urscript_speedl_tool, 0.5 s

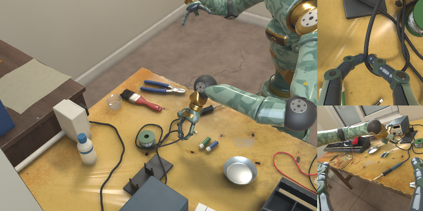R 92 552 991, 4 7 -100, -93 37 -1, 83, tips 0 -50 96, 0 49 97. L 18 738 618, -43 84 -33, -61 0 80, 1, tips 0 2 97, 0 -9 97. Camera 792, -5 70 71, 100 7 0

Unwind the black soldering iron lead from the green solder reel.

speedl(in_tool([0.000, 0.000, 0.001, 0.00, 0.00, 0.00]), a=5) # right
rq_move(0) # right
set_thumb([0.000, 0.000, 0.000]) # right
set_index([0.000, 0.000, 0.000]) # right
speedl(in_tool([-0.040, -0.028, 0.052, 0.01, -0.02, 0.00]), a=5) # left
rq_move(207) # left
set_thumb([0.000, 0.092, 0.059]) # left
set_index([0.000, -0.093, 0.083]) # left
